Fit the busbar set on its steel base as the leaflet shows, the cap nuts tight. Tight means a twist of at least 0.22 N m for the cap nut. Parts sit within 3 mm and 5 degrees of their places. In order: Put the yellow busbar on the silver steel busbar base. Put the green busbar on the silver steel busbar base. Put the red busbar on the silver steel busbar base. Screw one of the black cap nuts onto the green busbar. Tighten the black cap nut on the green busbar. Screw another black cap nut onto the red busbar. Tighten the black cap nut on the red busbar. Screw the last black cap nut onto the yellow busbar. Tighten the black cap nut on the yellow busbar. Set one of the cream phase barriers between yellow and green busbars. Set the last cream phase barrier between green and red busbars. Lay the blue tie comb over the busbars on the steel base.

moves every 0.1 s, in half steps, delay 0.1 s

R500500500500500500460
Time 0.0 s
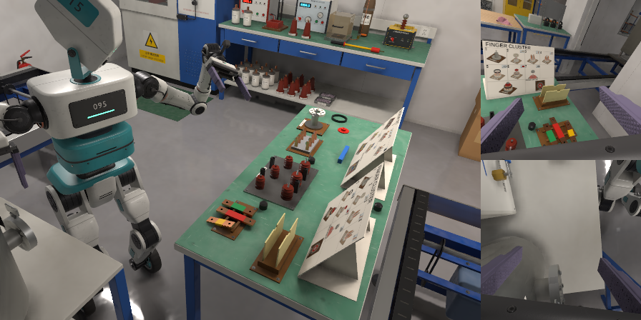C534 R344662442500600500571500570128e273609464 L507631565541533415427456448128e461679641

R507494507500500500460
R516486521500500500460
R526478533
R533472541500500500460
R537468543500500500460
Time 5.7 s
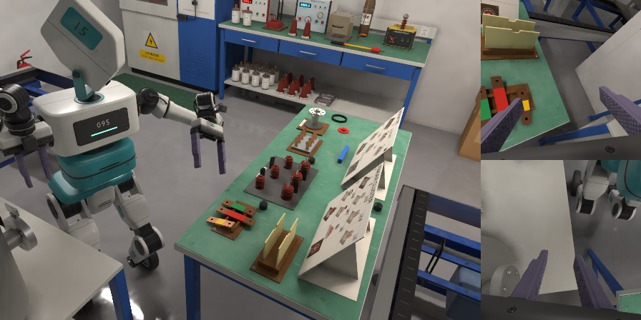C534 R362665463500600500571500570044e287603472 L485678500513564425441444442128e485687603

L468536462514498492500e516466468
L474536467514498492500e515464472
L480536474514496490500e514462470
L484536479512494488500e513460474
L489536484510494488500e510458477
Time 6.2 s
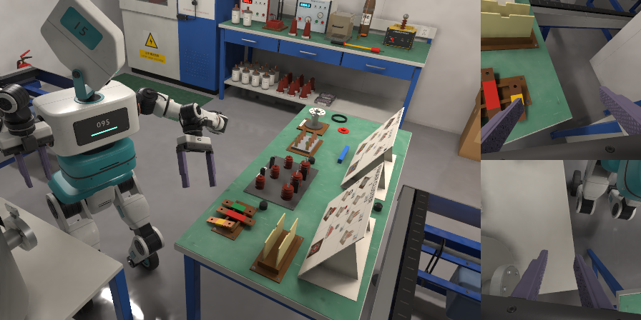C534 R362665463500600500571500570044e287603472 L479688492520572434439456434128e488679596

L496536489511494486500e510458481
L501534492511494486500e508458481
L507532497511494486500e506456481
L512530502509492483500e505460485
L517526505509492483500e503462484
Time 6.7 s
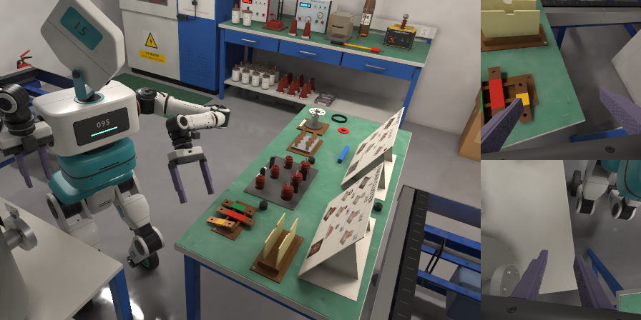C534 R362665463500600500571500570044e287603472 L478698489536575444439474425128e491665589

L521522508509492485500e504462491
L525522509507492485500e500462488
L526518511505492485500e500464490
L528514513505492485500e501466496
L528512515504494487500e498468498
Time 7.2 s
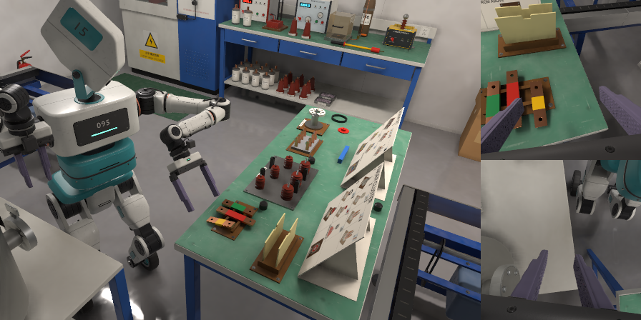C534 R362665463500600500571500570044e287603472 L484704491550572452442486420128e491657587

L528510513504494487500e499474496
L526508513504494489500e497476493
L524504513502494488500e497474493
L522504512502494490500e498480498
L520502512501496492500e496484497
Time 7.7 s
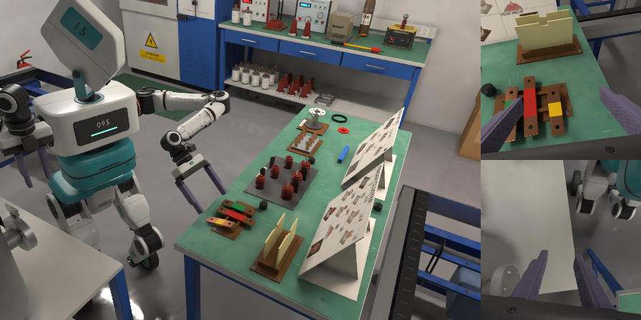C534 R362665463500600500571500570044e287603472 L492706495562566458446497416128e490649585

L517502509503496494500e498488498
L513500506501496496500e498490498
L507500505501498496500e498490498
L504500503
hold
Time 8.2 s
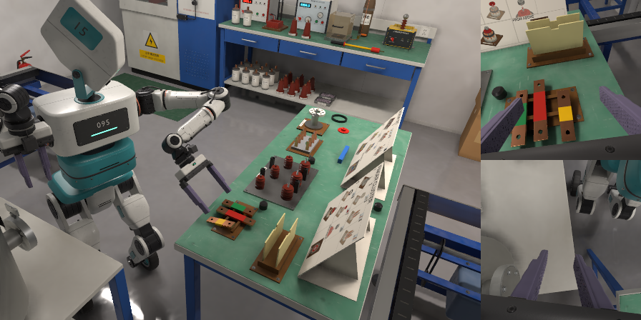C534 R362665463500600500571500570044e287603472 L495706497566564460448500414128e490646585

hold
L500504500500500500460
L500514500500500500460
L500526498500500500460
L502532498
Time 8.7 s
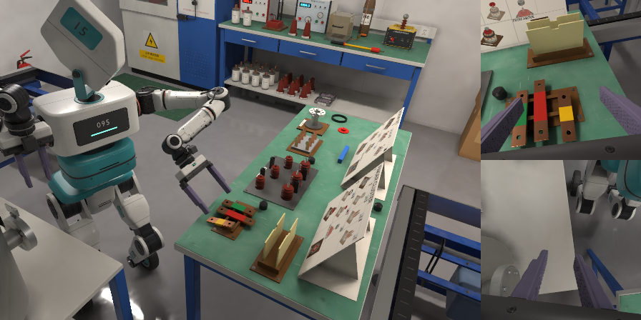C534 R362665463500600500571500570044e287603472 L496708497566564460448500414128e490647585

L502536498500500500460
L500536498500500500460
L500536498500500500470
L500536498
L500538498
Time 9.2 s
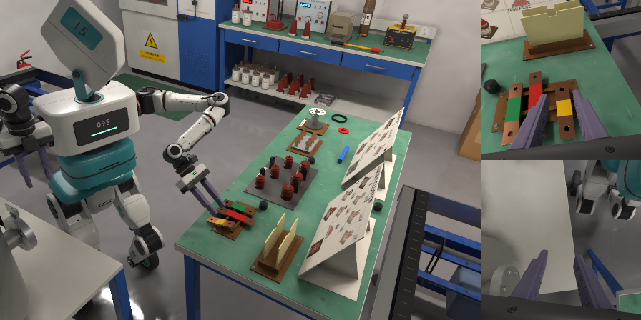C534 R362665463500600500571500570044e287603472 L496718496566564461449500414041e490653583

L503538496e499514492
L507540497e499514492
L509536496
L507530497
L502516498
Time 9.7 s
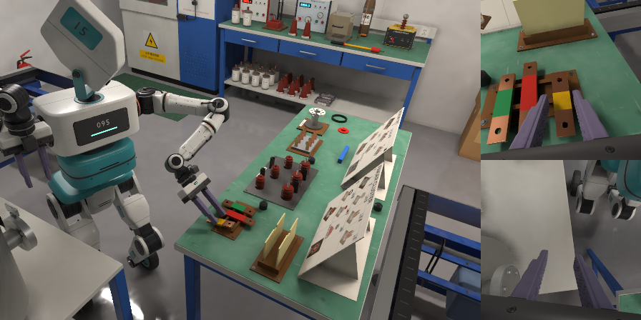C534 R362665463500600500571500570044e287603472 L497729495566564461449500414041e490658581

hold
hold
L500500500500502500460
hold
hold
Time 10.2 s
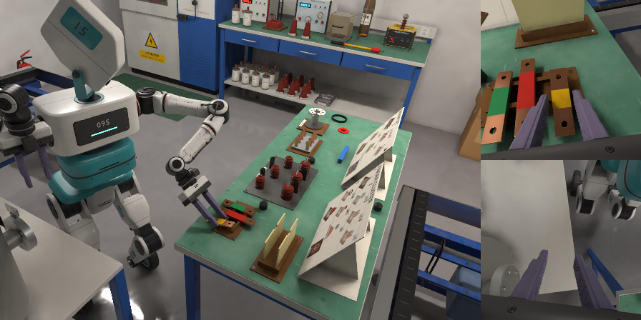C534 R362665463500600500571500570044e287603472 L498730495566564460448500415041e490658581

hold
hold
hold
hold
hold
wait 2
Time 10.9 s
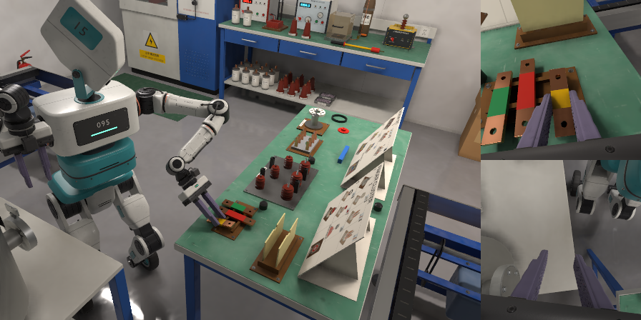C534 R362665463500600500571500570044e287603472 L498730495566564460448500415030e490658581

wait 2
L504482503
L508460510500500502500
L524440527500498502500
L540430546501498504500e504458576
L552432558503500505500e500456591
L557440565503498505500
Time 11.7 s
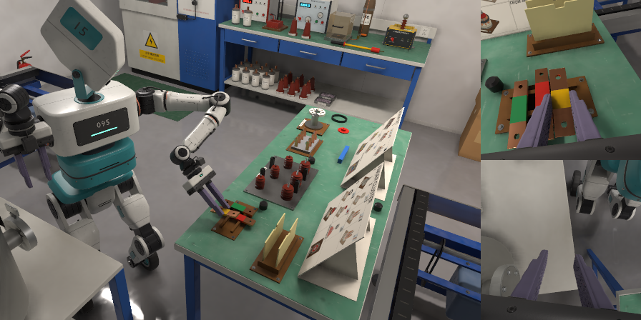C534 R362665463500600500571500570044e287603472 L503719501565566461448500414030e491652591

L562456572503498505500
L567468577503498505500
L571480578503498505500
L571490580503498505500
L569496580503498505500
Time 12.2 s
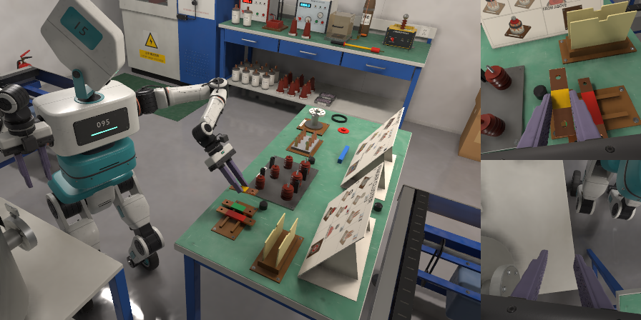C534 R362665463500600500571500570044e287603472 L522708522561571464449500414030e486650623

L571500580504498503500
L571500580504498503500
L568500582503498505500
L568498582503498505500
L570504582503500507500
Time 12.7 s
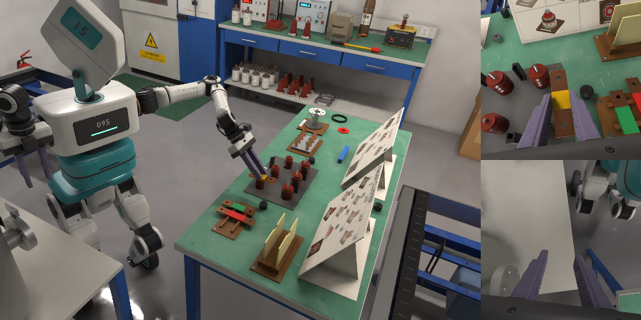C534 R362665463500600500571500570044e287603472 L541707544558574467450500413007e477654639

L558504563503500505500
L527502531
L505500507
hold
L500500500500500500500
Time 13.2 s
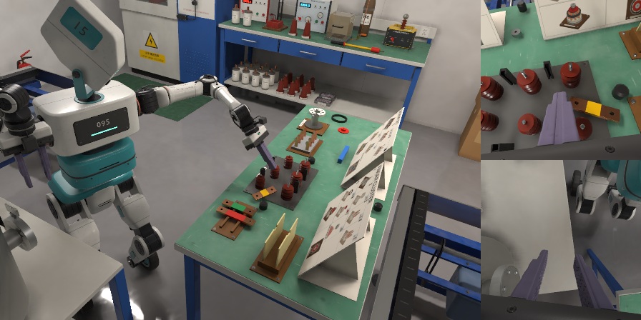C534 R362665463500600500571500570044e287603472 L551708555556576468450500413000e475655642

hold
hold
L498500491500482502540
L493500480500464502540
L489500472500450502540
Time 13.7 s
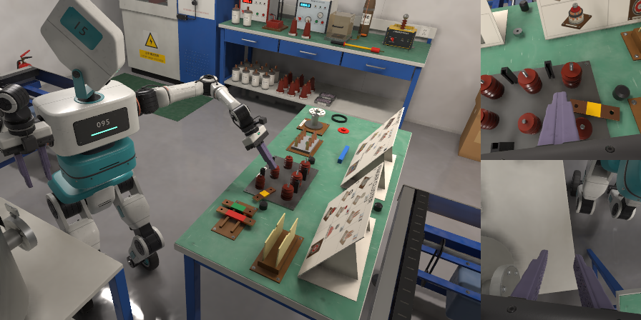C534 R362665463500600500571500570044e287603472 L550708555557577470455499411000e476655641

L487500469501440504540
L487504471501438504540
L486510475499440504526
L486518479499440504500e531486400
L487528483499436506500e523488394
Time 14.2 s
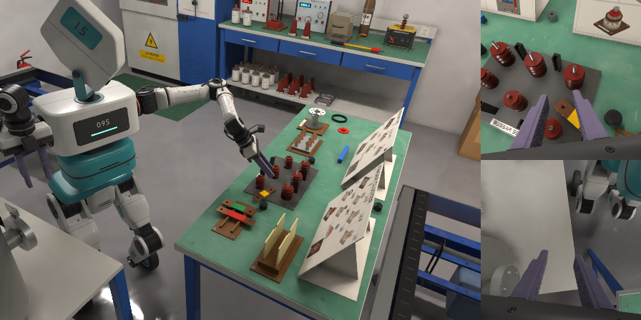C534 R362665463500600500571500570044e287603472 L547709547562579502505498400041e487651619

L486536485499436506500
L486538487499438504500
L486532487499446504500
L488526490502458502500
L493516495500476502500
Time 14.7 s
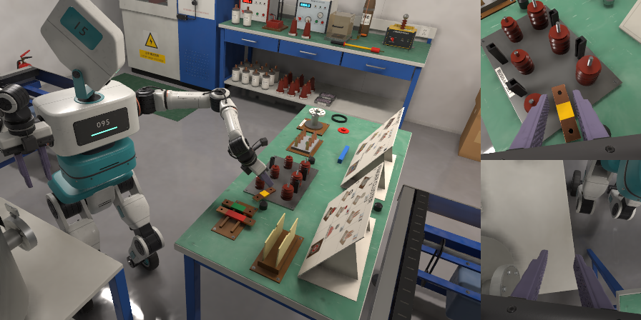C534 R362665463500600500571500570044e287603472 L543718543545582535562500422041e491652588

L498506498500492500500
hold
hold
L498512498500502500495
L496526497
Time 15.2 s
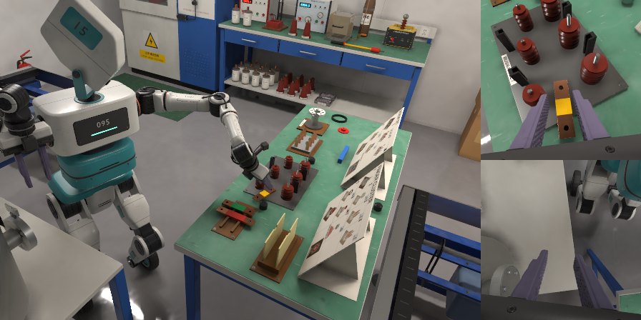C534 R362665463500600500571500570044e287603472 L542720542543582539567500426041e491653586

L496536497
L498538498
L500534498
L500526500
L500514500498500500500
